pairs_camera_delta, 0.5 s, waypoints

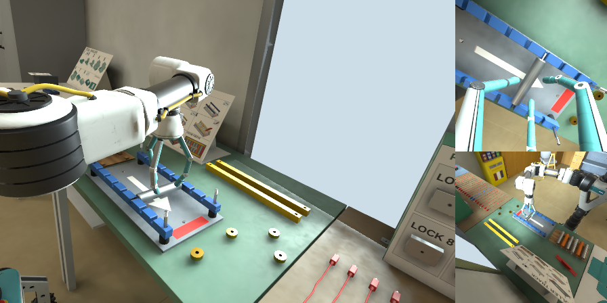R -178 88 709, -15 91 40, 74 37 -56, 60, tips 0 -37 199, 31 18 199, -31 18 200. Base. Camera 453, 16 -91 -38

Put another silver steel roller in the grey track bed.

position x=-129 y=-88 z=+100 rotation rx=-0.5 ry=-1.3 rz=-0.5 grip=+1 thumb thumb_x=+0 thumb_y=+0 thumb_z=+0 index index_x=+1 index_y=+0 index_z=+0 middle middle_x=-1 middle_y=+1 middle_z=+0 | base forward=+0 left=+0 turn_left=+0.0
